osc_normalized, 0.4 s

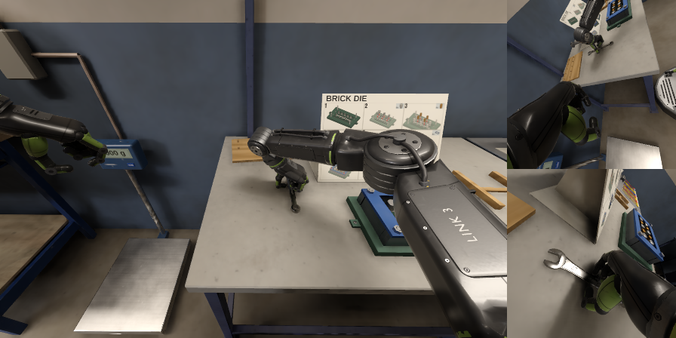R 556 -126 -5, 1 0 -100, -1 -100 0, 15, tips 17 25 106, 17 68 107, 6 43 75, -10 40 66, -21 39 60. L 404 362 200, 0 0 -100, -51 86 0, 13, tips 17 -27 106, 18 -67 107, 7 -44 74, -10 -40 66, -21 -39 59. Base. Camera 107 3 438, 78 0 -62, 0 -100 0

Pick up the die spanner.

[0.000, 0.000, 0.000, 0.000, 0.000, 0.000, 0.82, 0.000, 0.032, -0.002, 0.004, -0.036, 0.000, 0.000, 0.000, 0.000, 0.000, 0.000, 0.000, 0.000, 0.000, 0.000, 0.000, 0.000, 0.000, 0.000, 0.000, 0.000, 0.71, 0.000, 0.000, 0.000, 0.000, 0.000, 0.000, 0.000, 0.000, 0.000, 0.000, 0.000, 0.000, 0.000, 0.000, 0.000, 0.000, 0.000, 0.000]
